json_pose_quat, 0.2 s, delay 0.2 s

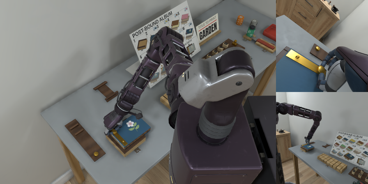R 309 -333 859, 0 0 -100, 86 51 0, 6, tips 10 25 90, 16 52 91, 5 37 53, -8 34 48, -18 35 43. Base. Camera 214 313 1895, -1 -64 -77, -100 2 0
{"arm": {"position": [0.309, -0.333, 0.859], "rotation": [0.002, -0.494, -0.870, 0.001], "gripper": 0.006, "thumb": [0.010, 0.025, 0.090], "index": [0.016, 0.052, 0.091], "middle": [0.005, 0.037, 0.053], "ring": [-0.008, 0.034, 0.048], "little": [-0.018, 0.035, 0.043]}, "base": [0.000, 0.000, 0.000]}

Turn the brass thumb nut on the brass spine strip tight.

{"arm": {"position": [0.308, -0.332, 0.859], "rotation": [-0.001, -0.554, -0.833, -0.002], "gripper": 0.000, "thumb": [0.014, 0.033, 0.087], "index": [0.016, 0.044, 0.088], "ring": [-0.008, 0.035, 0.048], "little": [-0.018, 0.034, 0.043]}}
